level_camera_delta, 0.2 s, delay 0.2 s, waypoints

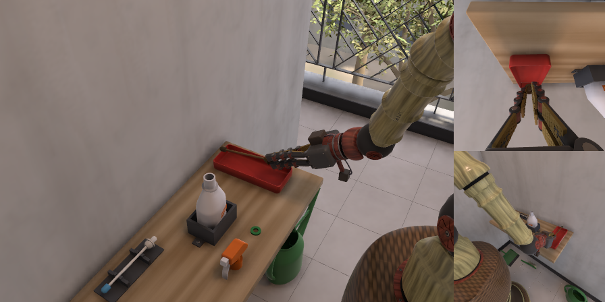R 115 773 864, -72 55 42, -50 1 -87, 11. Base. Camera 1715, -1 65 76, 100 2 0

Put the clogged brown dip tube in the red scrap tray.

R501503497500501501497 B500501500
